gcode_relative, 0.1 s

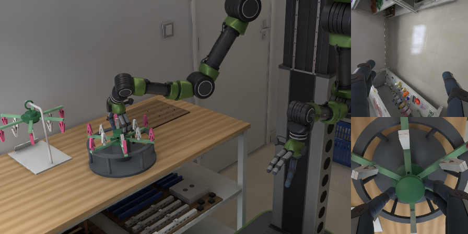R 596 -483 147, -1 0 -100, -1 100 0, 51, tips 0 -34 145, 12 34 146, -12 34 146. L 431 220 124, 71 0 -71, -71 0 -71, 126, tips 0 75 145, 12 -74 147, -12 -74 147. Base. Camera 1574 922 955, -62 -67 -41, -71 70 -5

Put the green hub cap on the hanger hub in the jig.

T1 G91 G1 X-0.5 Y0.0 Z-1.6 A0.0 B0.0 C0.0 S36.1
